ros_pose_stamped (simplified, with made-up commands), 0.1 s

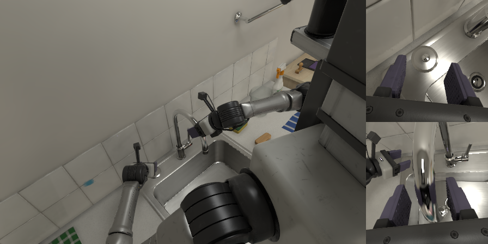R 459 126 1227, 53 50 -68, 54 -82 -18, 54. L 521 349 1020, 65 -27 -71, -39 -92 0, 58. Base. Camera -121 303 1853, 71 -15 -69, -30 -95 -10
right_pose: {position: {x: 0.4590, y: 0.1256, z: 1.2271}, orientation: {x: -0.889, y: -0.227, z: -0.349, w: 0.192}}
right_gripper: {position: 0.0536}
left_pose: {position: {x: 0.5207, y: 0.3487, z: 1.0200}, orientation: {x: 0.906, y: -0.183, z: 0.375, w: 0.073}}
left_gripper: {position: 0.0576}
base: {forward: 0.0000, left: 0.0000, turn_left: 0.000}

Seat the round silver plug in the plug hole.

right_pose: {position: {x: 0.4458, y: 0.1057, z: 1.2466}, orientation: {x: -0.886, y: -0.234, z: -0.350, w: 0.195}}
left_pose: {position: {x: 0.5397, y: 0.3393, z: 0.9960}, orientation: {x: 0.906, y: -0.183, z: 0.375, w: 0.074}}
left_gripper: {position: 0.0406}
